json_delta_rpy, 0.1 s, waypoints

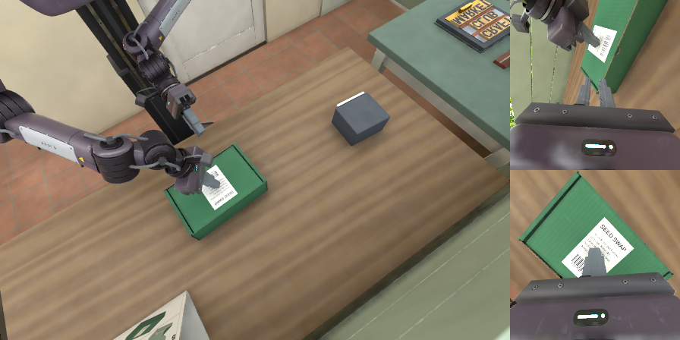R 477 -23 89, 24 29 -93, 78 -63 0, 0. L 335 27 137, 90 3 -44, -42 -25 -87, 14. Base. Camera 783 -28 732, -38 17 -91, 57 81 -9

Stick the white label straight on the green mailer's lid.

{"right": {"position": {"x": -1.6, "y": -0.1, "z": -1.7}, "rotation": {"roll": 0.0, "pitch": 0.3, "yaw": -0.8}, "grip": 0.01}, "left": {"position": {"x": 1.6, "y": 25.4, "z": 6.2}, "rotation": {"roll": -3.8, "pitch": 1.6, "yaw": 2.0}}, "base": {"forward": 0.3, "left": 0.1, "turn_left": 0.0}}
